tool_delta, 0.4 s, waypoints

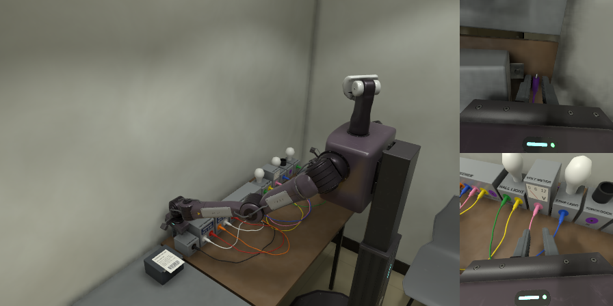R 375 1017 1657, -74 65 19, 25 0 97, 22. L -258 1115 1280, -15 97 18, -76 -23 61, 19. Base. Camera 1132, 0 47 88, 100 1 0

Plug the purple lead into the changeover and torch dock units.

R500500500 L500499502500500500481 B500500500
